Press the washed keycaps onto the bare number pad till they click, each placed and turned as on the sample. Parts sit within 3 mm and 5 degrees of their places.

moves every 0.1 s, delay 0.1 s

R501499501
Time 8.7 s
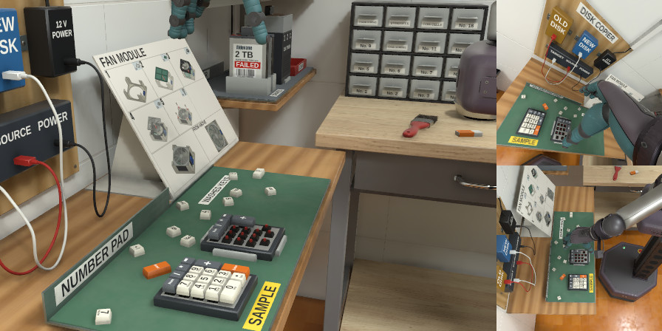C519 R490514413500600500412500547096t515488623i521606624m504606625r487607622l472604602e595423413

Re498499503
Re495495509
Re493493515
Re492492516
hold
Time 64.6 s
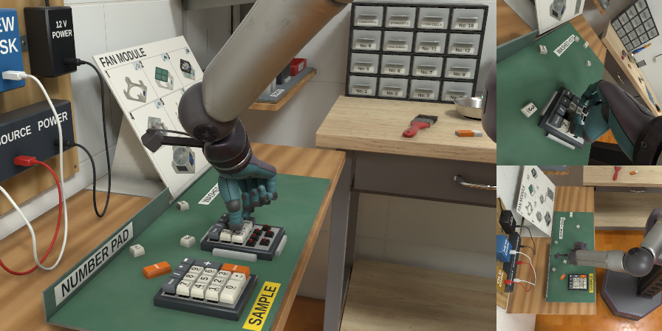C519 R500591441515599496528500596011t518528607i518563608m506544570r491540563l478539557e532478371

Ri499502501
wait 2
R502497500
R502495499499500502500i499502501
R503495491495501511500
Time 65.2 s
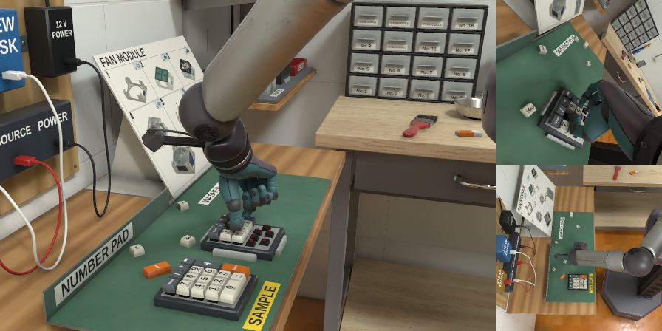C519 R500590441515599496528500596012t518528606i517565608m506544570r491540563l478539557e532478371

R504497483491501519500i500501500m500500502r500500501l500500501
R504500482491501518500i500500499m500500503r500500502l500500502
R503504488m500500503
R501511493m500500502r500500502
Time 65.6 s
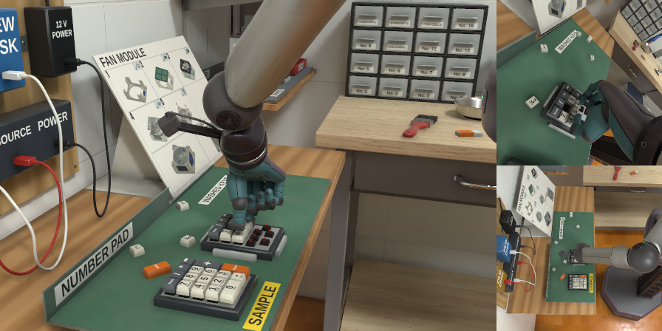C519 R500590437499599488528512595012t518528606i517566608m506543572r491540564l478539558e534470371

R500516495499500502500
R500516496
R501514496i499503504
Ri499504506
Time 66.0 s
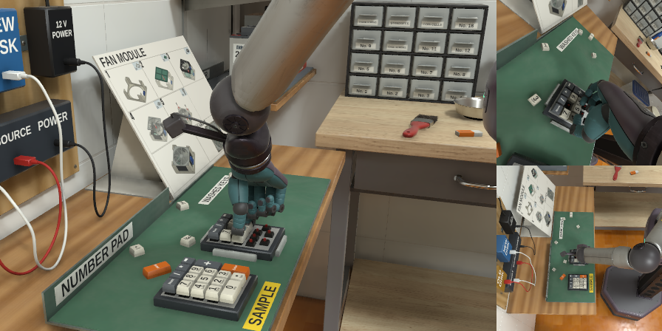C519 R500591436496599488528512595010t518528606i518563604m507543573r491540566l478539558e535470371

Ri499505506
Ri498505507
Ri498506508
R501511497t500499500i498508509l501500501
R501502499i498510509m500500501
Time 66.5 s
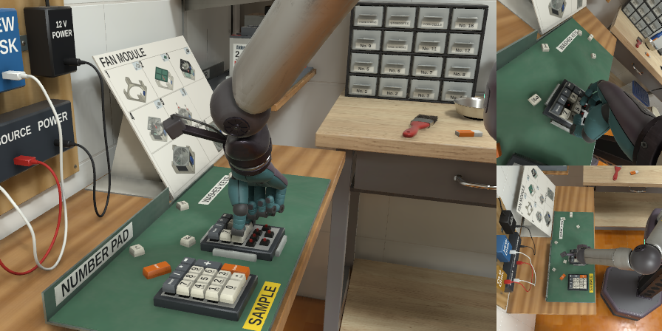C519 R500591436496599489528511595010t518528606i518563604m507543573r491540566l478539559e535471370

R502492502497499500500i497511509
R503486507498494500500i497511509
R505484515499487500500i498510506
R507484525500474502500
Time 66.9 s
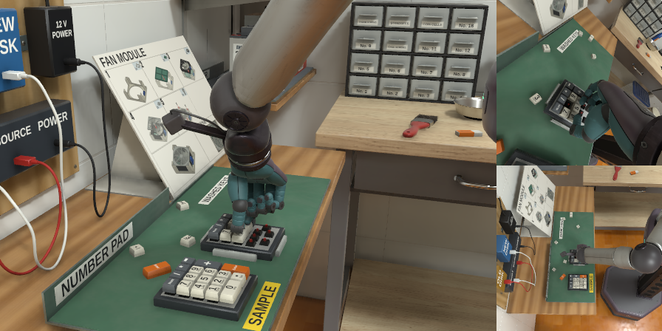C519 R499589436496599488526513596014t518527606i517568611m507543574r491540566l479539559e536469370

R509486534501463503500i501498497
R510491540502455505500i501494495
R510495543503451505500i501493495
R510497544502449506500
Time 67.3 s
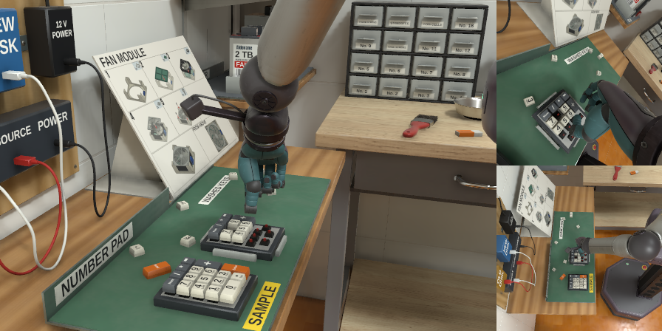C519 R502585445498599488492512599016t518527606i516571611m507543574r491540566l479539559e534459380

R510498544501448507500e483478602
R510498543500448507500e490484610
R509499542498448507500e498492611
R509499542497447507500e507498609
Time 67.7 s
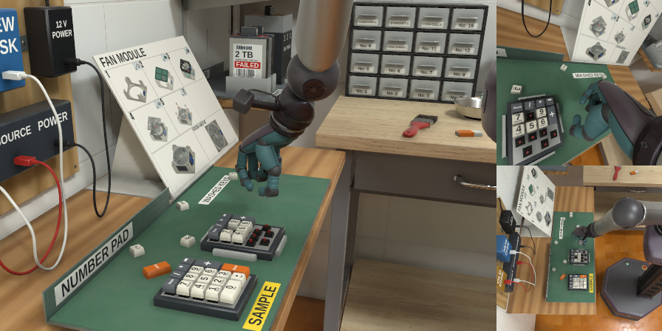C519 R504585458499599489446509584014t518527606i517567608m507543574r491540566l479539559e528451409

R509499543496447507500e514504602
R510499545496447506500e517511591
R511501545495448505500e516519577
R512506546495448504500e511531566
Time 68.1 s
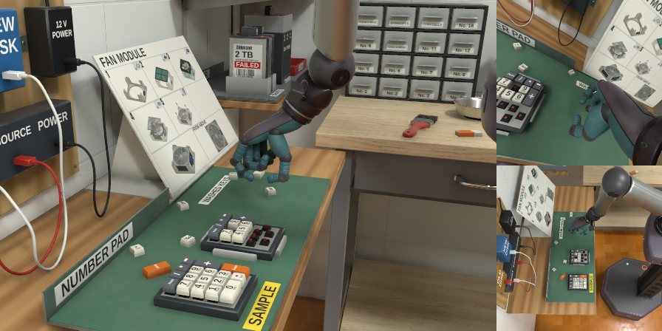C519 R506585471499599486409505541014t518527606i517567608m507543574r491540566l479539559e531451441

R513514545495451503500e505543555
R512524537495459501500e500549544
R511531528496469500500
R507531516498481500500
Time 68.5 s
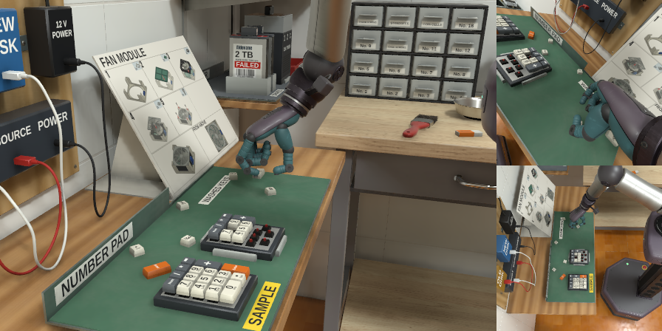C519 R509587485503598482401501486014t518527606i517567608m507543574r491540566l479539559e534462460

R504526508
R502516502
R501508500
hold
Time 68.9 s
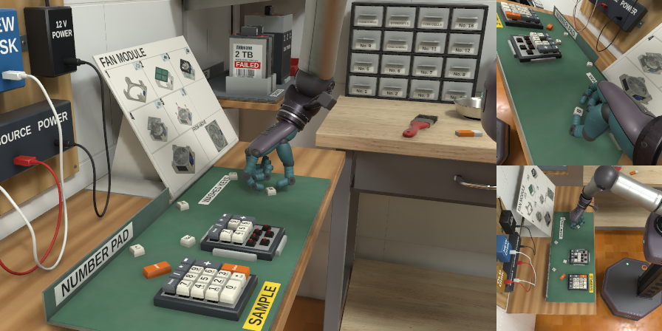C519 R511596490508598481406500465014t518527606i517567608m507543574r491540566l479539559e533473466

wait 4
R500500499
hold
hold
R501499499t500502500i501494499
R501499499
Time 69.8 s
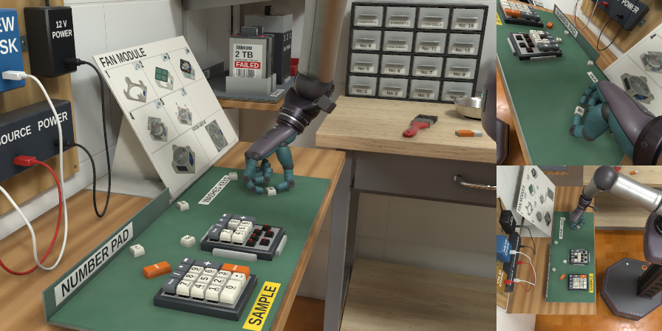C519 R511597490507598481406500465014t518527606i517567608m507543574r491540566l479539559e533474466

Rt500502500
Rt500503500i501495500
Rt500503500i500496500
Rt500503500i500496500
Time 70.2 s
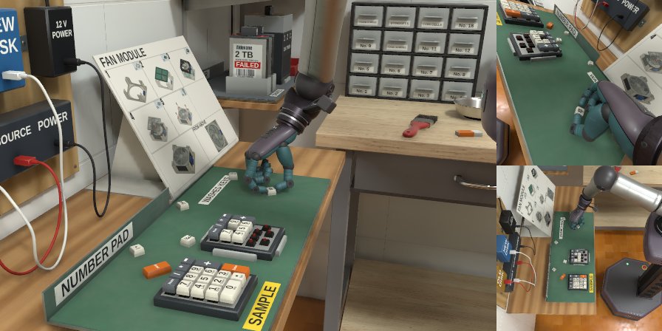C519 R511597490507598481406500465008t518529606i518561607m507543574r491540566l479539559e533473466

Rt500499500i500499500
Rt500500499i500499499m500500499r499500499l500500499
R501498500t500501499m500500497r499500498l500500498
R501495500t500502499i500498499r500500497
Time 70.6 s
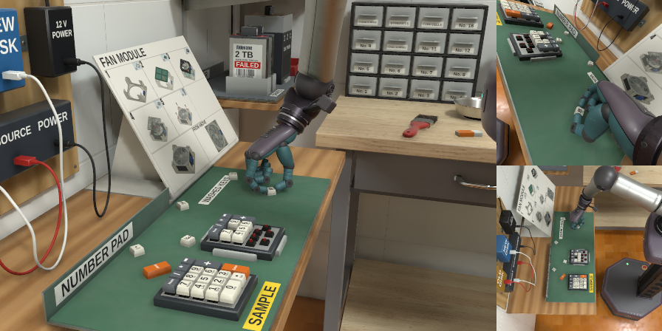C519 R511597490507598481406500465006t518530606i518559608m507543574r490540566l479539559e533473466

R500486497500503500500m500500497l500500498
R499474492500509500500
R496467483500519500500r500501499
R493467473500532500500
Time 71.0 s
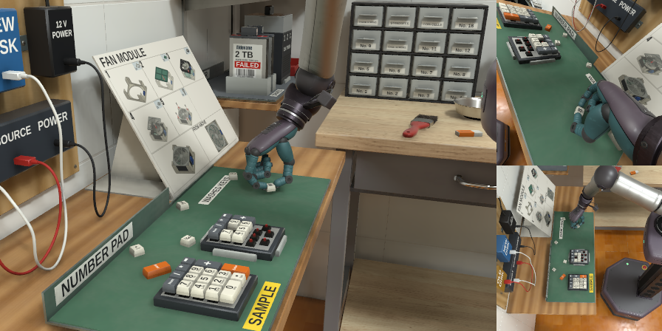C519 R511594489507598481405500468006t518531606i518560608m507543570r490540563l479539557e533470465

R490474465500542501500
R489484460500548500500e500463462
R490493458499551500500e493473454
R491498457499552499500e486483442
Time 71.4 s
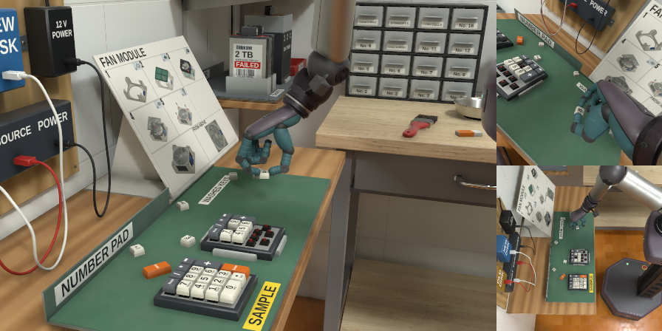C519 R507585480498598480400499507006t518531606i518560608m507543570r490541562l479539557e535456456

R491500456500552499500e481490427
R491500457500552499500e481496412
R491500457501552499500e485501398
R490499458501552500500e493508384
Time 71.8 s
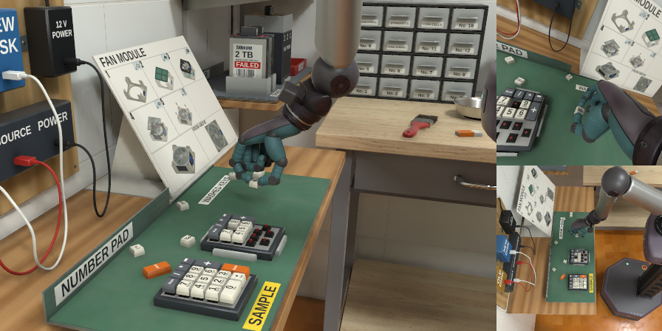C519 R503585467488598483419500559006t518531606i518560608m507543570r490541562l479539557e530451435

R490499460501549500500e503516375
R491499463501544501500e513527372
R491500466501540501500
R489501467500538501500
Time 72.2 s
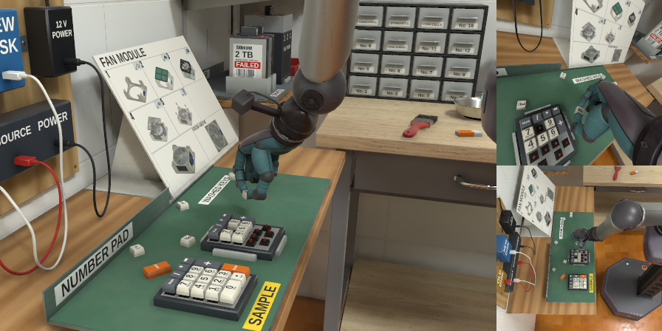C519 R500585455482598492461500592006t518531606i518560608m507543570r490541562l479539557e528455399

R486503465500538502500e553592370
R483505463500538502500
R485506467501534502500
R490507475502527501500
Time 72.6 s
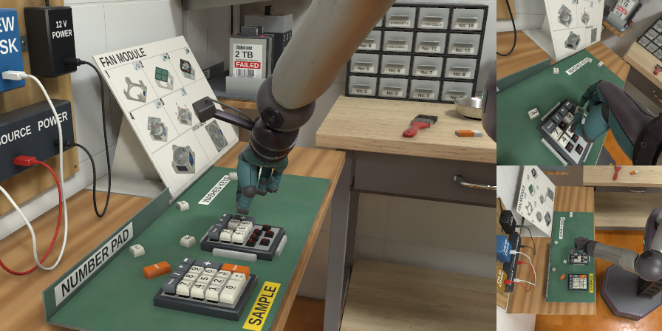C519 R497587445480598500503501600006t518531606i518560608m507543570r490541562l479539557e541478360

R496506485501518500500
hold
hold
hold
